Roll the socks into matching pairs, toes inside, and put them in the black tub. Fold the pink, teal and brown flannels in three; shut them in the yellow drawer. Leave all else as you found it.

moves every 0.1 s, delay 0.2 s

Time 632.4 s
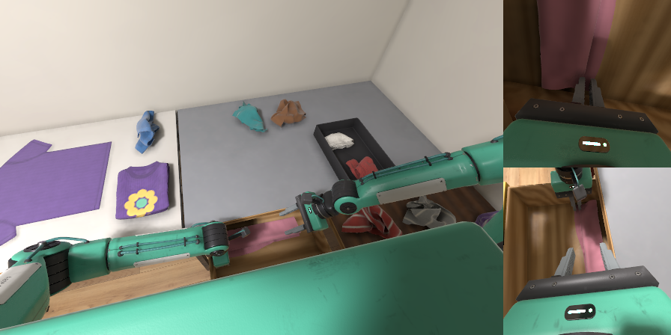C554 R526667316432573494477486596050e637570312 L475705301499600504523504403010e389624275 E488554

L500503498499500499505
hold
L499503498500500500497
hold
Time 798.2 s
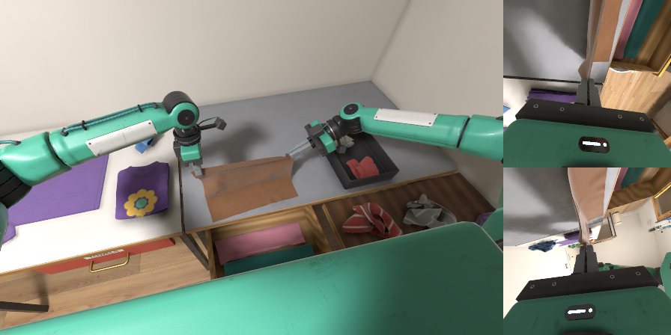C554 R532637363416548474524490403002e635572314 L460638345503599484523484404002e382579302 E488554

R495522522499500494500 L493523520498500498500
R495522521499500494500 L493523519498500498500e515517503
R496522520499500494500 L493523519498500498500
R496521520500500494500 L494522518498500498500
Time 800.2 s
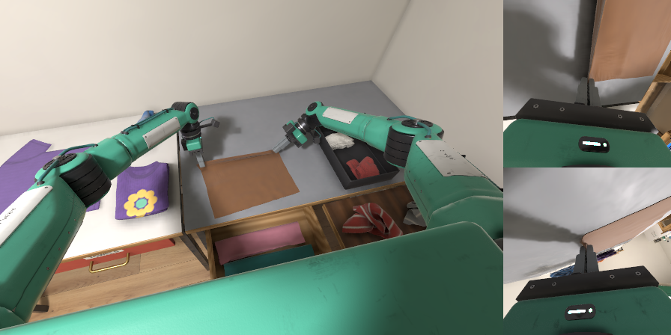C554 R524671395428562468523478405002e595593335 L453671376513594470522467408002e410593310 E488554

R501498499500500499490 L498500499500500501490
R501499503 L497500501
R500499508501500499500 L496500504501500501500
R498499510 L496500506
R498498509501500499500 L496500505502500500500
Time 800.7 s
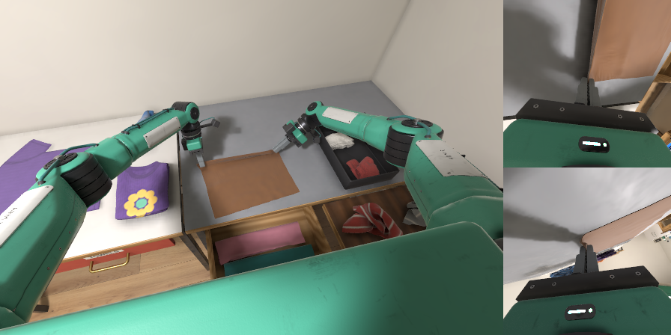C554 R524671395428562468523478405002e594593335 L453671377513594470522468408002e410593310 E488554

R500498507 L496500503502500501500
R500498504502500500512 L497500501502500501512
R501498502 L498500500
hold
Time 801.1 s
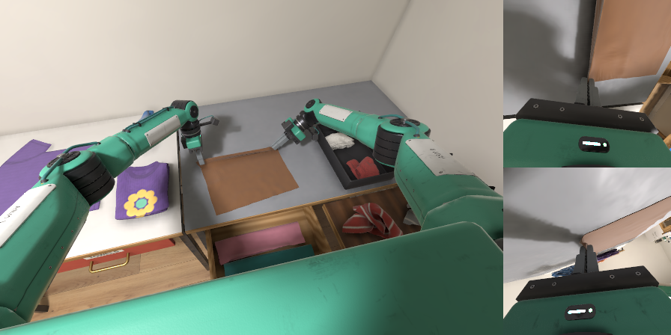C554 R523671399428562469523479405002e588593336 L452671380513595472522470407002e412593311 E488554

R499498499
hold
R499498500501500499500 L499498500502500500500
R499497503503500499503 L498497502504500501503
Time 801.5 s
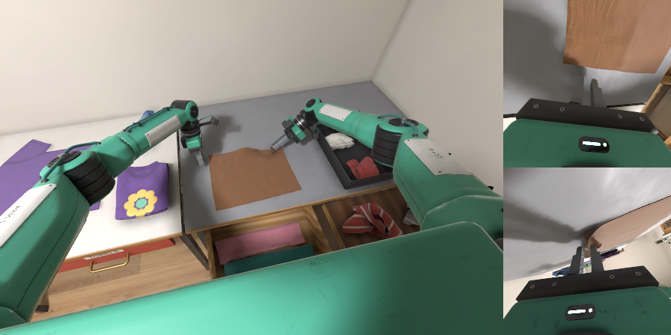C554 R523671400428563470523480405014e588593337 L452671380512596473523471407014e412593311 E488554

R499495506504500499500 L498496505505500501500
R499494508504500498504 L497495508505500501500
R499493508505500498500 L497493508505500501500
R499492506505499499503 L497492506506500502505
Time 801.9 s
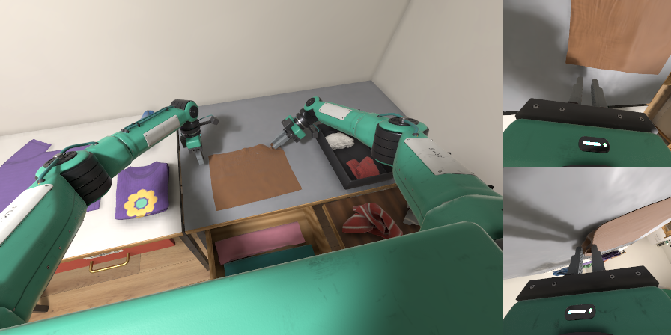C554 R523670402429564471523483404017e588593337 L451671381511597477523475406017e410592311 E488554

R500489503506497499500 L499490502506500502500e493493501
R500486499509494498500 L501486499505500503504
R501482496512492498500 L503482496506500503500
R501479495512491498505 L505479494506500504504
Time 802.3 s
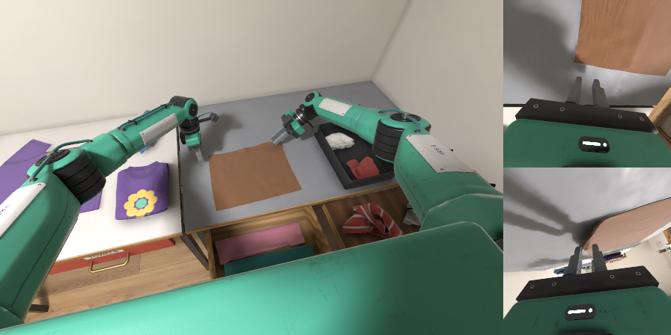C554 R523667405431568475525490404021e588590338 L451668385509599485523484404022e407590310 E488554

R501480494512491498500 L505480494505500504500
R501482495512491498500e513484500 L505484495505500504500
R501488495512490498500 L504491495504500502500
R500491495512487498503 L503496495
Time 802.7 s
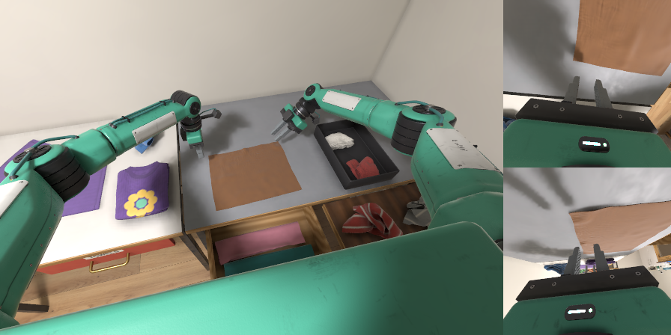C554 R523660404436574479537506407026e597584337 L453660384503600493524493403030e401586310 E488554

R500495495512485498500 L502498495
R500496495511485499500 L503499495500500500503
R500496494511485499500 L503499495
R500496494512484498503 L503500495
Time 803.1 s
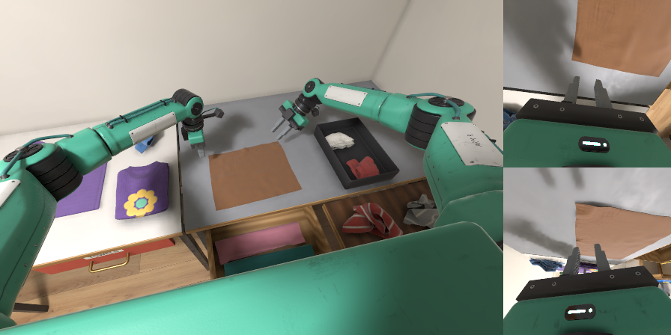C554 R524656403442579482553521418029e601579337 L454657382501600497524497403030e399585309 E488554

R501496494512484498500 L502499496
R500497494511485499500 L502499496501501500500
R500497494511485499500e500495501 L503499495
R500497494512485498503 L503500495
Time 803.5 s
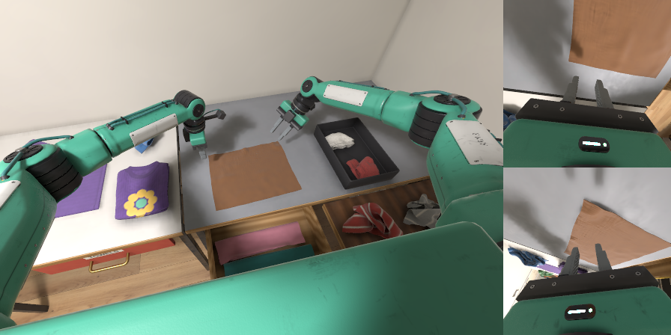C554 R524655401448583483571532437032e603577337 L456658380501600497524497403033e399586309 E488554

R500497495512485498500 L502500496
R500498494511485498500 L502499495500499500503
R500498494511485499500 L502499495
R500498494512484499500 L502499496
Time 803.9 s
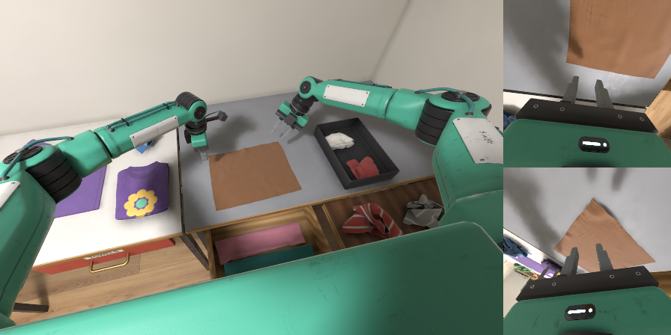C554 R525654399453587486583539461035e605575336 L457658379501600498523498403033e399586309 E488554

R500499495511484498500 L502499496
R500499495508484498504 L502499496
R500499494507483497500e494497504 L501500496501500500500
R500500494507483497500e494496504 L502500496
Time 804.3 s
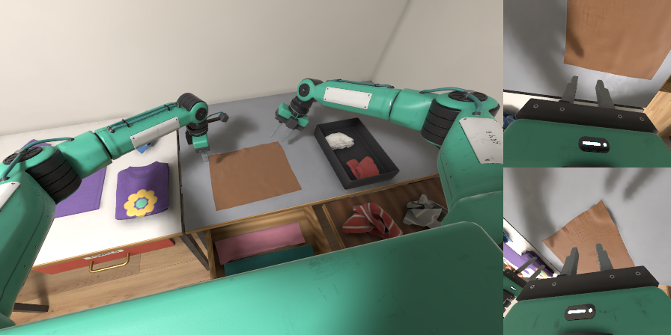C554 R525654397457590490590542485035e607574335 L458658378501600498524498403036e398586308 E488554

R500500494507483497500 L502500495
R500501494507483497503 L502500495500500500503
R500501495507483497500 L502500496
R500501494507483498500 L502500496
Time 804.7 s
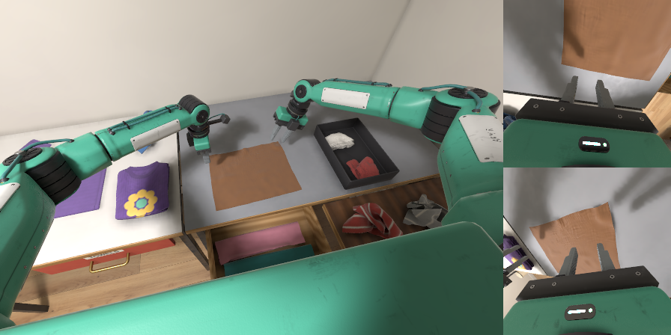C554 R525655395464593490591538516039e606573336 L459658376501600499524498403036e398587308 E488554

R500501494507483498500 L502500496
R500501495507483497503 L501500496501500500500
R499501495507483497500 L501500496
R499501495507483497500e495498503 L501500496500500500503
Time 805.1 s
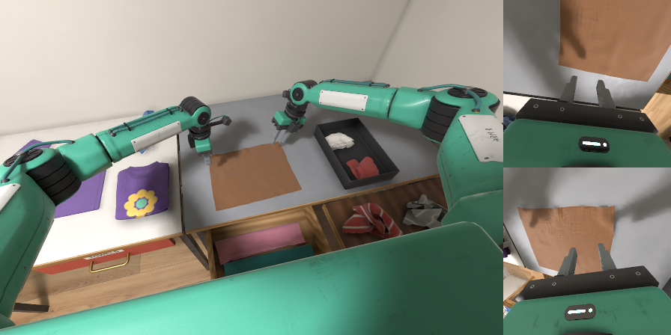C554 R525656393469595491585532543042e606573336 L460659375501600498524498403039e398587308 E488554

R500502496507483497500e496495503 L502500496
R500502496507483497500 L502501496e502499502
R500502496506483497500 L501501496501500500500
R500501496504482497500 L501500496
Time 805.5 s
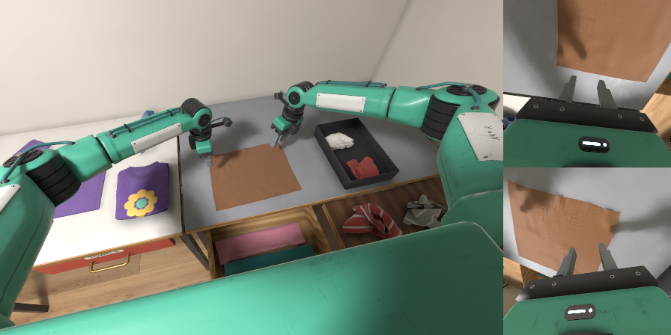C554 R525656392475597494572522566045e606571337 L461659374501600499524499403042e398588308 E488554

R500501496503482496500 L501501496
R500502497503482496500 L501502497
R500503497503482496500 L501502497
R500503497503482496500 L502501496
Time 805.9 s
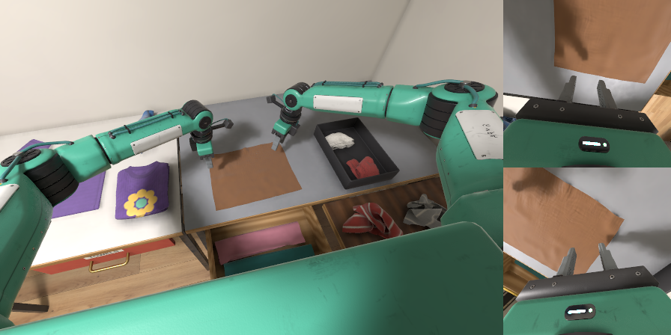C554 R526657391481598495553514584045e604570338 L462660373501600500524500403042e397587308 E488554

R499503497503482497500 L501501496
R500503497503482497500 L501502496501500500503
R500504497503482496500e491498504 L500502496
R500503497503482496500e491497504 L501502496
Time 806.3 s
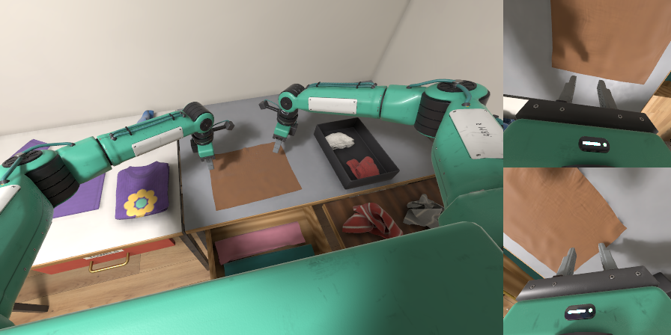C554 R526659390488599495528508596045e602571339 L463661372501600500524499403042e397588307 E488554

R499503498504482496500 L500503497
R500504497503482496500 L501503497
R500504498503482497500 L501503497
R500504498503483497500 L501502497
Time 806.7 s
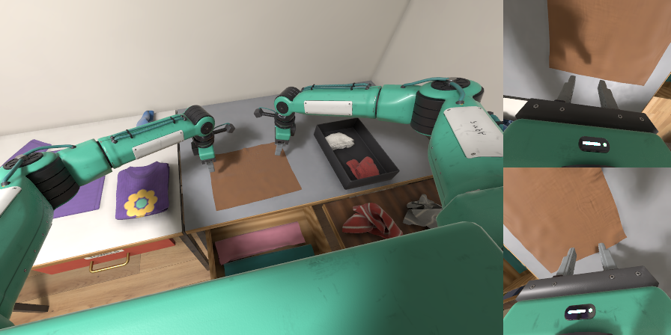C554 R526662389495600497502503600045e599570340 L463663371501600500524500403045e397589307 E488554

R500503498503487497500 L500501497
R499501498 L499500498
R499499499
R499499499500500500500
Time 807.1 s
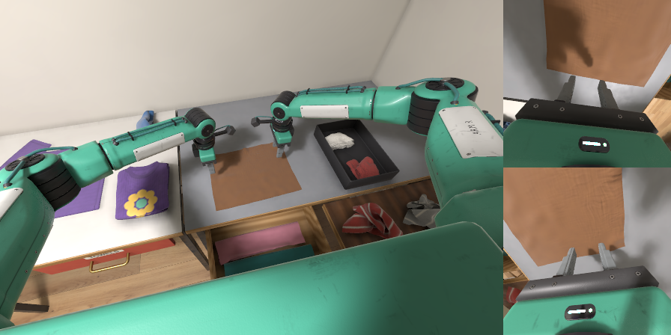C554 R526664389499600501478499598045e598571340 L463664370501600500524500403045e397590306 E488554

L500499499
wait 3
R499498499
hold
hold
R500500499 L500500500
R503507502500499500500 L503507503
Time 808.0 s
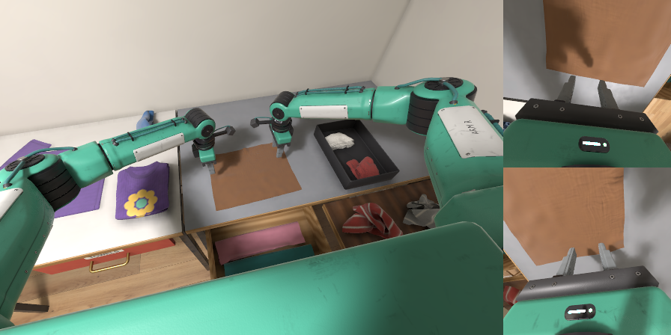C554 R526664389500600501477499597045e597571341 L463664370501600500524500403045e397590306 E488554

R506515505e494507501 L506514506500499500500
R507518505499499500500 L507516508
R506516505499498500500 L506515507499498500500
R505513503 L504513504
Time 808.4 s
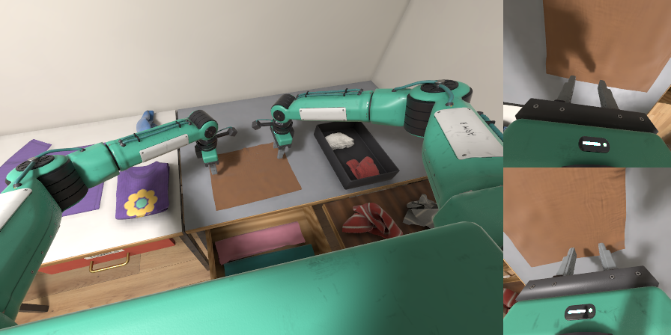C554 R527668390500600501476499597045e597572341 L465668372501600500525500403045e400591307 E488554

R503511501500499500500 L502510502500499500500
R501509500 L500508501
R500508499 L499508500
R499505499 L500506499
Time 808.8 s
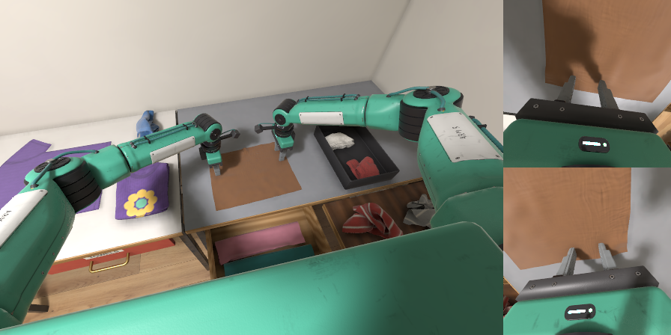C554 R529674392500600499474500596045e595575340 L467674374500600499527499404045e405594308 E488554

R499503499 L500504498
hold
hold
R499502499500500500497 L499502499500499500497
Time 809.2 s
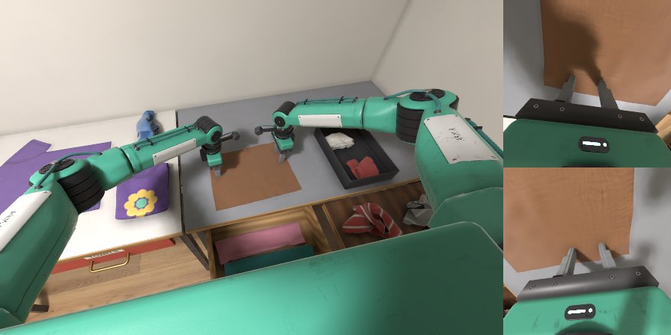C554 R529676392500600500474500596045e594577341 L467676375500600500526499404045e406595308 E488554

L499502499500499500497
hold
hold
R500502499500500500496 L500502499500500500496
hold
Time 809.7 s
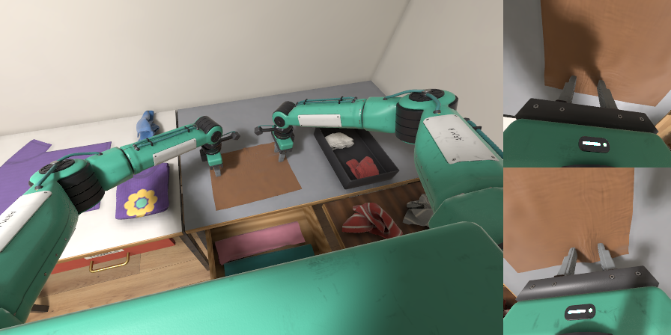C554 R529676393500600500474500596042e594577341 L467676375500600500527500404042e406596308 E488554

hold
R500502499500500500497 L500502498500500499496
hold
hold
